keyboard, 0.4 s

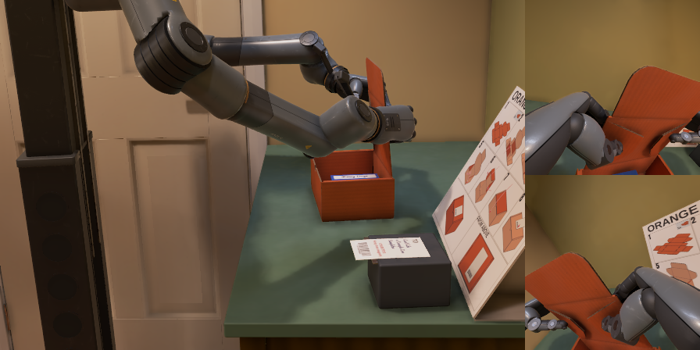R 236 360 1417, -2 41 91, 100 -6 5, 2, tips 17 30 122, 24 49 123, 6 49 123, -13 50 121. L 230 369 1553, 7 55 -83, -100 7 -3, 1, tips 16 -32 122, 24 -50 124, 6 -50 124, -13 -53 119. Base. Camera 544, -1 31 95, 100 4 0

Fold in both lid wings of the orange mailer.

R> a1 x2 L> s1 x1 middle 0 2 -2
